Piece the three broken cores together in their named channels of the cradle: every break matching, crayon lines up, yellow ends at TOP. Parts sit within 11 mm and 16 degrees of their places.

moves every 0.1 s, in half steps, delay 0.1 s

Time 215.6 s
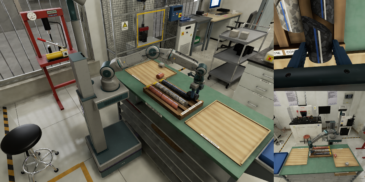C538 R608702491500600500581500559049e527623521

R507536504
R507542504
R509540502
R507534504
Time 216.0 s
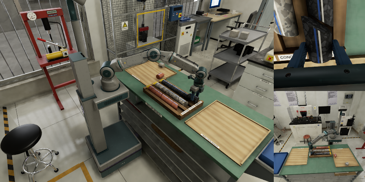C538 R609710491500600500581500559049e529628521

R507526504
R504518501
R503510500
R500504500
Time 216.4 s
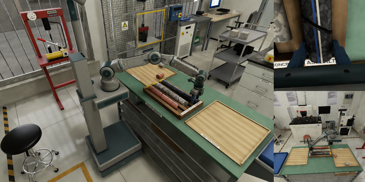C538 R611717492500600500581500559049e531633520

hold
R499498502
hold
R500500500500500500511
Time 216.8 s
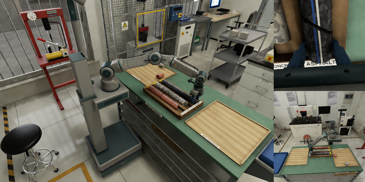C538 R611717492500600500581500559049e531633520

hold
R500498500
R500488500
R499474502
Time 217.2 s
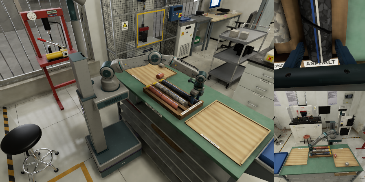C538 R611717492500600500581500559060e531633520

R499458502
R498450506
R492458525
R485474548502498501508
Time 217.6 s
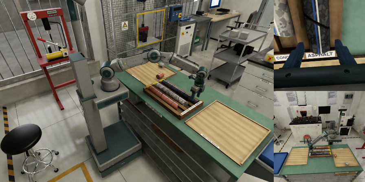C538 R611708493500600500581500559060e530629520

R478486578500496500500
R470496603500496500500
R464500622500496500500e471452583
R462500628500496500500e468458583
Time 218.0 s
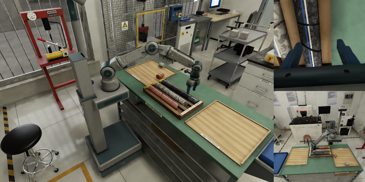C538 R605706512500600500579500561068e525619531

R462500631500496500500e465462578
R462498631500496500500e467470572
R462500631502496501500
R462500631500496503500
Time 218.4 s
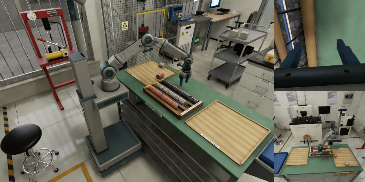C538 R597705540501600500577499563068e518610549

R463500629500496500500
R460502629500496500500
R460502629500496500500
R463500629500496500500
